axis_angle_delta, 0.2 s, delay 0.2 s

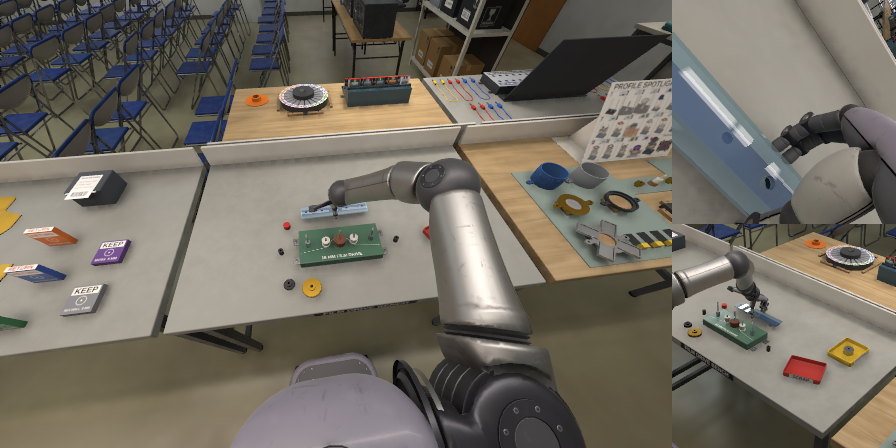R 623 -73 831, 0 -2 -100, 100 0 0, 54, tips 12 1 105, 20 69 105, 6 68 106, -8 35 47. Base. Head -8 55. Camera 123 -11 1450, 57 -8 -82, -14 -99 0

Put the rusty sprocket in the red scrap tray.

position: 0.0 0.0 0.0; gripper: 5.9; thumb: 0.0 0.2 0.0; index: 0.0 0.6 0.0; middle: 0.0 0.7 0.0; ring: 0.0 -0.1 0.6
base: 0.0 0.0 0.0
head: 0.1 -0.1
